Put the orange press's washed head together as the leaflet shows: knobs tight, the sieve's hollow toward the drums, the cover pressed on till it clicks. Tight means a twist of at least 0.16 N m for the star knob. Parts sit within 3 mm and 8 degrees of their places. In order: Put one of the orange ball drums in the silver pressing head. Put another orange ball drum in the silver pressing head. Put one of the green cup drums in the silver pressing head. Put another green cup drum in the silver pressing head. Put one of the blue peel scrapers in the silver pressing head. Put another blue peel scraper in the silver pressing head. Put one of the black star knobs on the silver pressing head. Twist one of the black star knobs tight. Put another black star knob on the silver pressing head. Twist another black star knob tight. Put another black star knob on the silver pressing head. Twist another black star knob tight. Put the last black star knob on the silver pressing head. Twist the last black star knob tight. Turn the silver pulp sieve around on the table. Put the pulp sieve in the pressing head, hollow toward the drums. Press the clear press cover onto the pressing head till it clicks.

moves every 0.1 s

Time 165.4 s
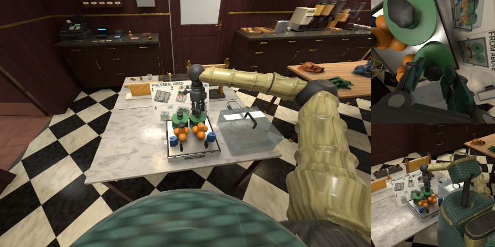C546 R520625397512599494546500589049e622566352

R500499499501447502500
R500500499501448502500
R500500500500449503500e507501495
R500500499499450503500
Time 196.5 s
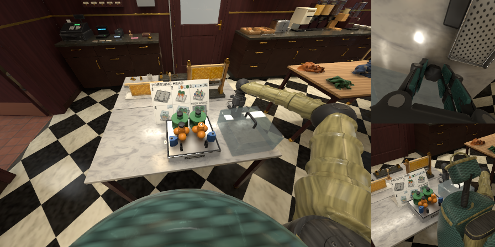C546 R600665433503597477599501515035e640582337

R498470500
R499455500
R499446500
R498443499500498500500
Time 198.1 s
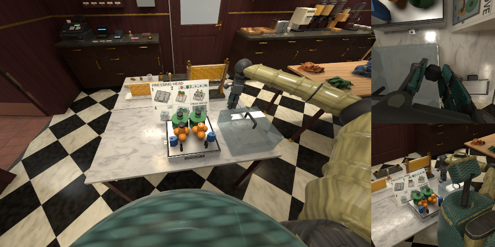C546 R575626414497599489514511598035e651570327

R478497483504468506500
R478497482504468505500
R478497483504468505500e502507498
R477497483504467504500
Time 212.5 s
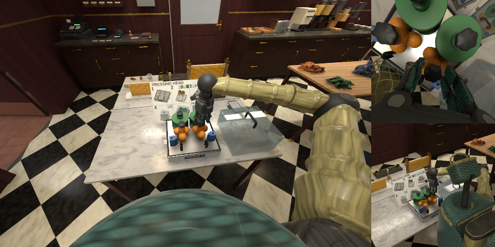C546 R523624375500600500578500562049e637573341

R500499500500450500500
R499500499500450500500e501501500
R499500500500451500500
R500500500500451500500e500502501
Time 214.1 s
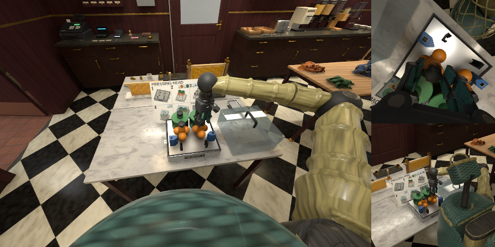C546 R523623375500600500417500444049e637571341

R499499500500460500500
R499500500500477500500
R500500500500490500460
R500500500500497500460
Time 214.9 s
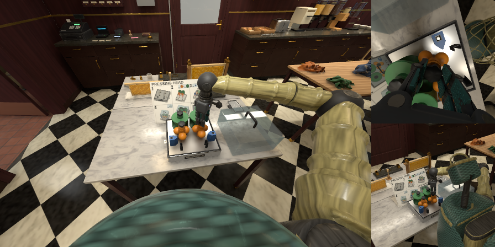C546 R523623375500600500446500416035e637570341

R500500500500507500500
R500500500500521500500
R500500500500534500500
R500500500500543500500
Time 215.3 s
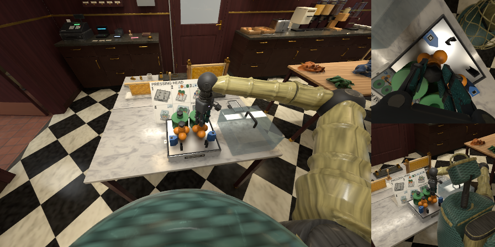C546 R523623375500600500419500442035e637569341

R500500500500549499500
R500500500500550499500
R500500501500550500500
R501500500500550500500
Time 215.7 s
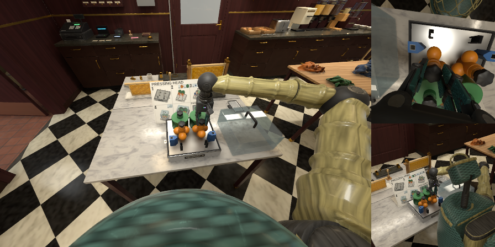C546 R523623375499600500401499515035e637566341

R500500501500550499500
R500500501500550499500
R501500500500550500500e500536502
R501500500500550500500
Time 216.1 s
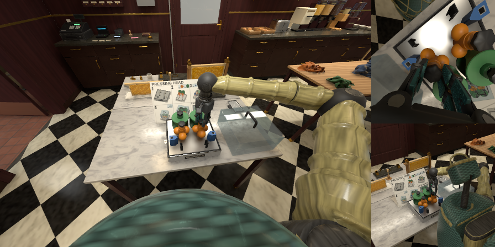C546 R523623374500600500436500577035e638568341

R501500500500554500500e500520502
R501500500500552499500
R501500500500551500500e501500500
R501500500500550500500
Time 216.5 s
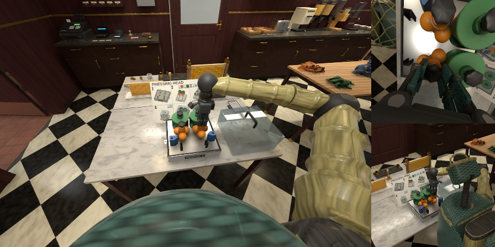C546 R523624375500600500511500599035e637573341

R501499500500550499500e500499501
R501499500500550500500
R501499500500550500500e501500500
R501499500499550500500
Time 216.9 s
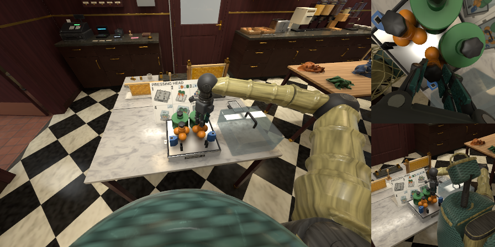C546 R523624375500600500577500564035e637573341

R501499500499550500500e500499500
R501499500499550500500
R500499500499550500500e501501500
R500499500499550500500
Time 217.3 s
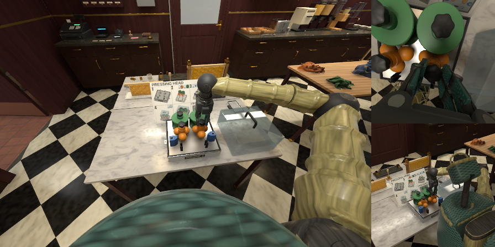C546 R523624375500600500600500493035e637573341

R500499500500550500500
R500499500500550500500e502498499
R500499500500549500500
R500499500500546500500e500500500
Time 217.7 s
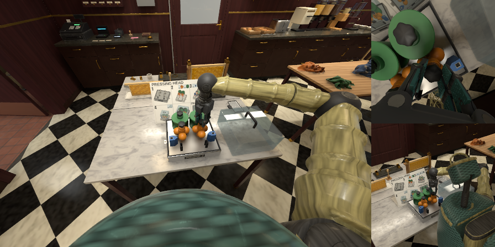C546 R523624375500600500568500426035e637572341

R500499500500538500500
R500499500500520500500
R500499500500505500500
hold
hold
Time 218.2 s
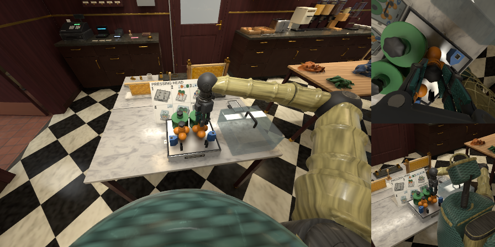C546 R523623375500600500546500411035e637571341

R500499500500500500514
hold
hold
hold
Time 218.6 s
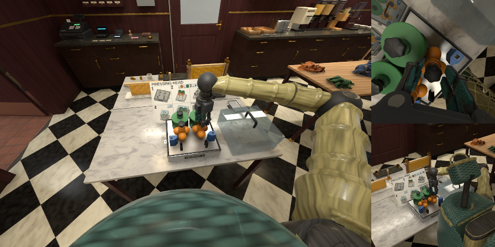C546 R523623375500600500546500411049e637571341

R499500500500493500500
R499500500500475500500e499504501
R500501499500460500500
R500501499500453500500
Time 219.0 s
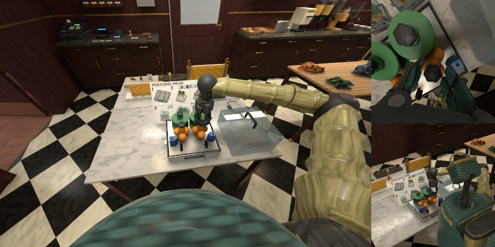C546 R523625375500600500579500439049e637573341

R500501499500451500500e500503500
R499500500500450500500
R500500500500450500500e500502500
R500499500500451500500
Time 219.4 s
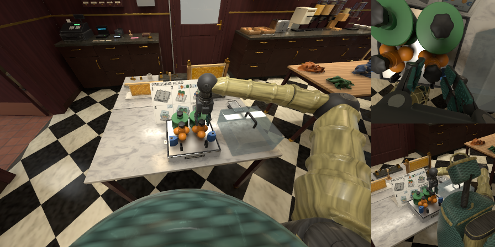C546 R523624375500600500599500511049e637573341

R500500499500451500500e500502500
R499499500500450500500
R499500500500450500500e501501500
R499499500500450500500
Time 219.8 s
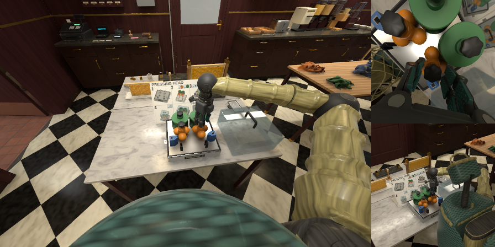C546 R523624375500600500564500577049e637573341

R500500499500451500500e500501500
R500500500500451500500
R500500500500451500500e501503500
R499499500500450500500
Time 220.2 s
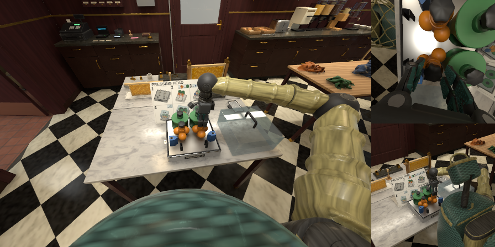C546 R523624375500600500494500600049e637573341

R499500500500450500500e500502501
R500499500500451500500
R500500499500451500500e500502500
R500499500500450500500
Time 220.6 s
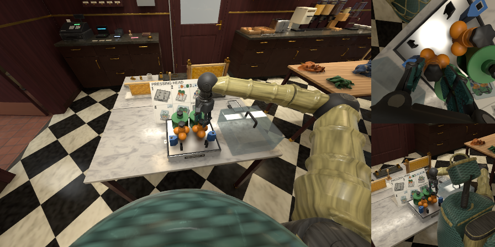C546 R523623375500600500427500568049e637573341

R499500500500450500500
R499500500500451500500
R500500499500451500500
R500500500500451500500
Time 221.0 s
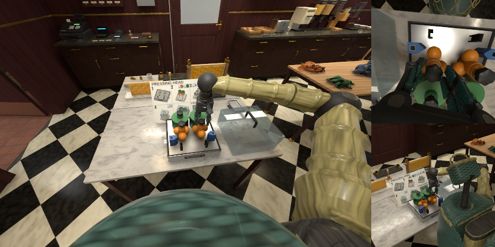C546 R523623375500600500400500499049e637572341

R500500500500451500500
R499499500500450500500
R499499500500450500500
R499500500500454500500
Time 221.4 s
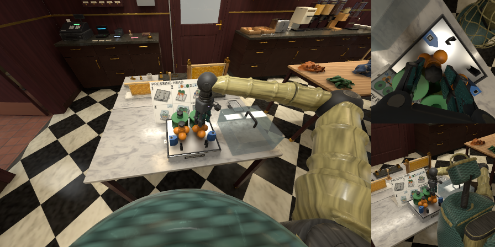C546 R523623375500600500428500431049e637570341

R500500500500468500500
R500500500500484500460
R500500499500494500460
R499500499500499500460
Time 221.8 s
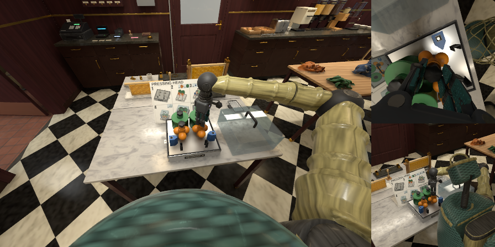C546 R523623375500600500446500416036e637570341

R500500500501500500464
R500500500500502500500
R500500500500514500500
R500500500500528500500
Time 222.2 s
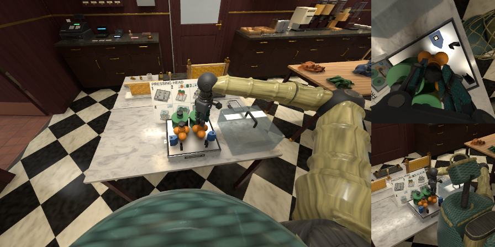C546 R523623374500600500434500425035e637569341

R500500501500540500500
R500500501500547500500
R500500501500550500500
R500500501500550500500
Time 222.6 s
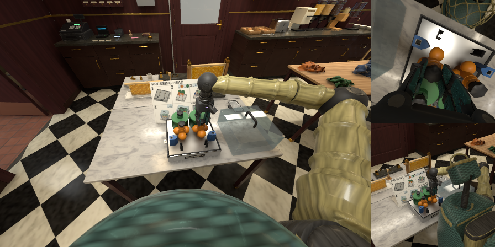C546 R523623375500600500401500486035e637567341

R500500501500550500500
R500500501500550499500
R500500501500550500500
R501499501500551500500e501535502
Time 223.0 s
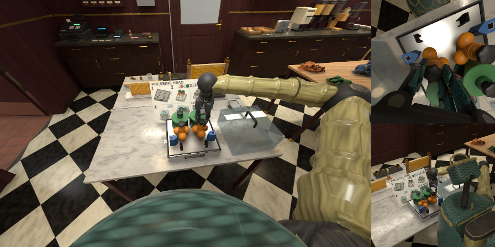C546 R523623375500600500418500558035e637564341

R501499501500550499500
R501499501500554500500e500518502
R501499501500552500500
R501499500500551500500e502499500
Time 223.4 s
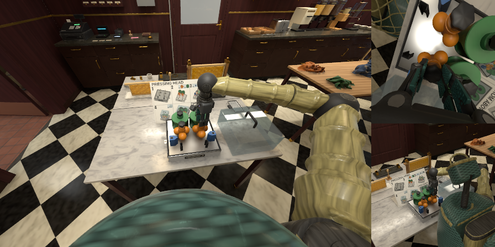C546 R523624375500600500482500598035e637573341

R502499500500551500500
R502499500500550500500e501500500
R502499500500551500500
R501499500500551500500e500499501
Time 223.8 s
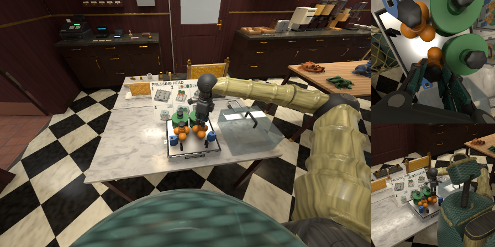C546 R523624375500600500556500583035e637573341

R501499500500550500500
R501499500500550500500e501500500
R501499500500550500500
R501499500500550500500e500500500
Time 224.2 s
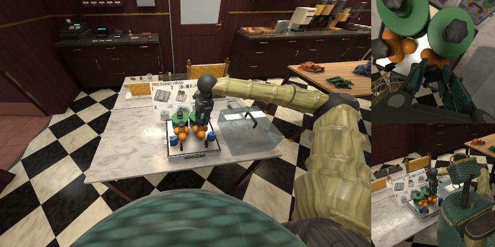C546 R523624375500600500598500521035e637573341

R501499500500550500500
R501499499500550500500
R500499499500550500500e500499500
R500499500500550500500
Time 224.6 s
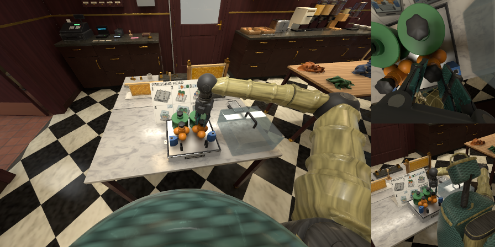C546 R523624375500600500585500447035e637573341

R500499500500549500500e500499500
R500499500500545500500
R500499500500529500500
R500499500500511500500
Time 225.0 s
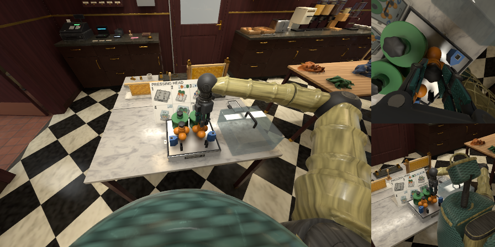C546 R523624375500600500546500411035e637571341

hold
hold
R500499500500500500514
hold
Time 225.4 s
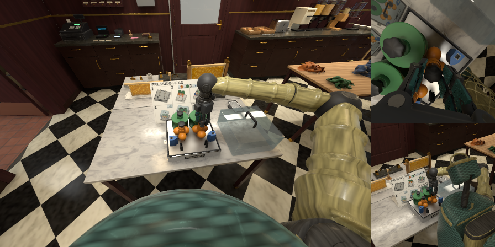C546 R523624375500600500545500411047e637571341

hold
hold
R499500500500492500500e501504500
R499500500500474500500
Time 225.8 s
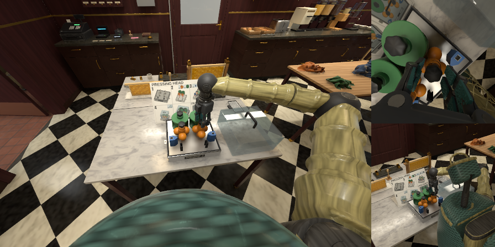C546 R523624375500600500554500416049e637572341

R500501499500460500500
R500501499500453500500e500504500
R499500499500451500500
R499500500500451500500
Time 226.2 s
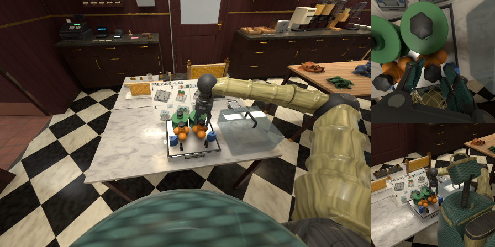C546 R523624375500600500596500472049e637573341

R500499500500451500500e500501500
R500500499500450500500
R500500500500451500500e500502501
R500499500500451500500
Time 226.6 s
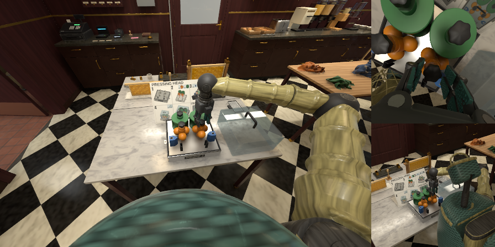C546 R523624375500600500589500546049e637573341

R499500500500451500500e501501500
R499500500500450500500
R500500500500450500500e501501500
R500499500500451500500
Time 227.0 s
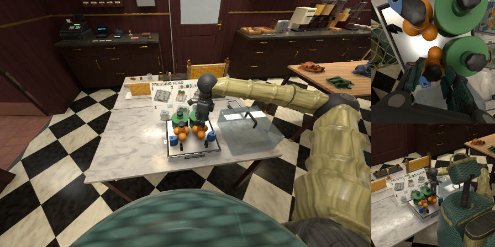C546 R523624375500600500532500595049e637573341

R500500499500451500500e500502501
R499500499500451500500
R499500500500451500500e500502501
R499499500500451500500
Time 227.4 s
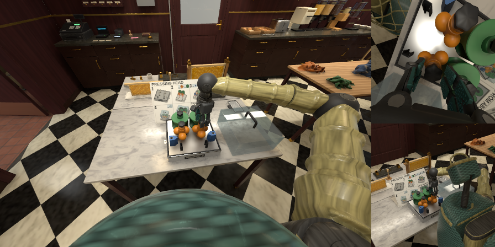C546 R523624375500600500458500591049e637573341

R500500500500451500500
R500499500500451500500
R500500500500451500500
R499500500500451500500
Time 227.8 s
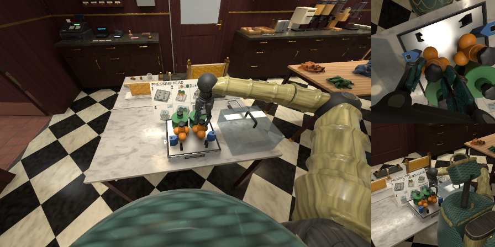C546 R523624375500600500407500538049e637572341

R499500500500451500500
R499499500500451500500
R500499500500451500500
R500500500500450500500
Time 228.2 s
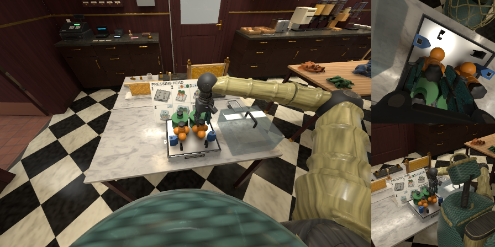C546 R523624375500600500407500464049e637570341

R500500499500450500500
R500500499500454500500
R499500500500469500500
R499499500500484500460
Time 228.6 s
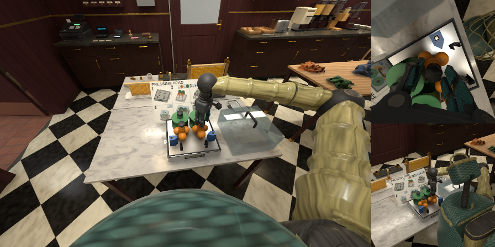C546 R523624375500600500441500419049e637569341

R500499500500494500460
R500500500500499500460
R500500500501500500490
R500500500501503500490
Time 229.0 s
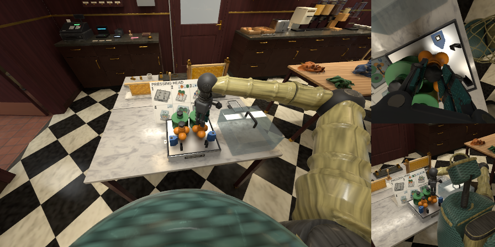C546 R523624375500600500444500417035e637569341

R501500500500514500490
R500500500500527500500
R501500500500539500500
R501500500500547500500
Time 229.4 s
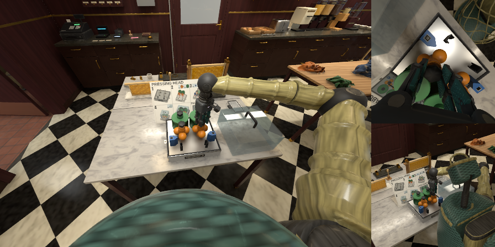C546 R523624375500600500413500452035e637567341

R501500500500549499500
R501500500500549499500
R501500500500550500500
R501500500500550500500
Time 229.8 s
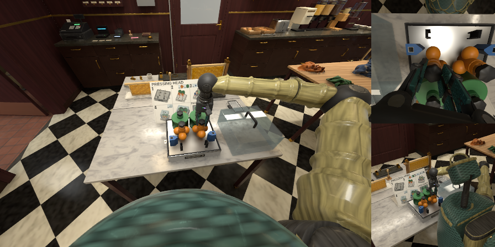C546 R523624375500600500403500525035e638565340

R501500500500549499500
R501500500500549500500
R501500500500550500500
R501500500499550500500e500544503
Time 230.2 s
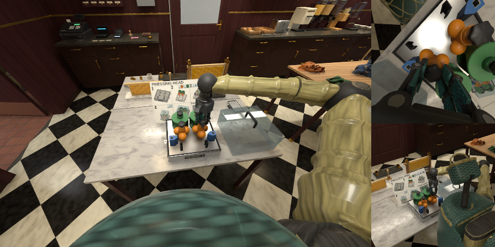C546 R523624375500600500445500583035e637562340

R500500500500550500500
R500499500500556500500e500527502
R500499500500554500500
R501499500500551500500e501500500
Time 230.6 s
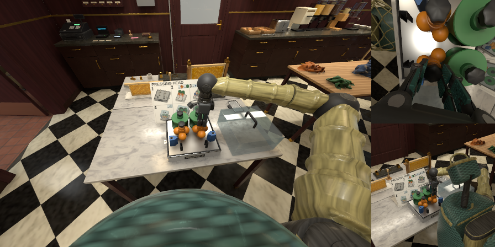C546 R523624375500600500519500598035e637573341

R501499500499550500500
R501499500500549500500e501500500
R500499500500550500500
R500499500500550500500e501500500
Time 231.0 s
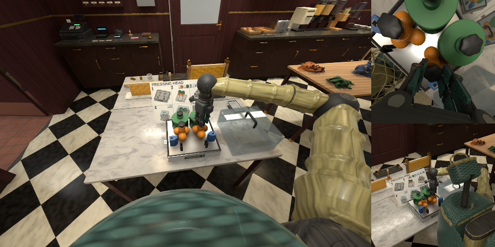C546 R523624375500600500581500558035e637573341

R500499500500550500500
R500499500500549500500e501501500
R500499500500549500500
R500499500500549500500
